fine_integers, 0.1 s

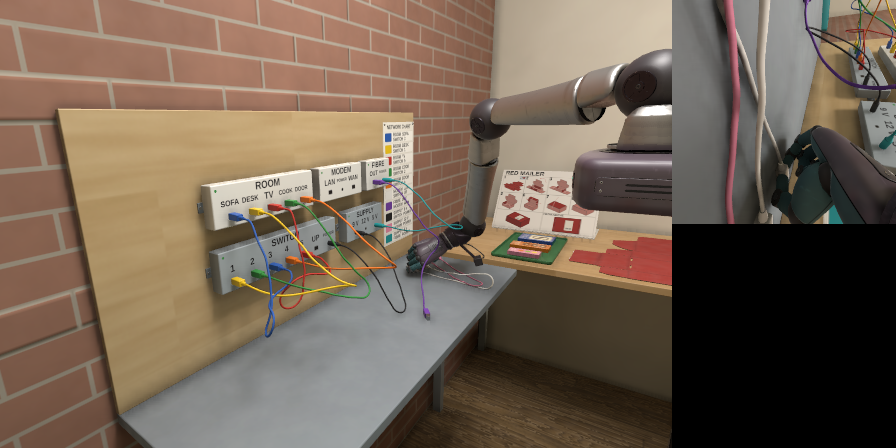R 619 -200 826, 73 -12 -67, 16 99 0, 1, tips 18 35 106, 19 58 109, 7 44 65, -9 41 57, -21 40 52. Base. Camera 56 868 1278, 61 -75 -24, -78 -62 -4
61899,-19971,82597,1829,22976,-802,103,1807,3473,10631,1854,5795,10880,652,4357,6500,-940,4064,5741,-2100,3999,5227,0,0,0

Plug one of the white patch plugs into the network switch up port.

60343,-19905,83813,3570,22824,-1575,43,2161,6005,8843,2461,3268,8817,652,4407,6330,-1040,4157,5659,-2082,4049,5180,-1,1,0
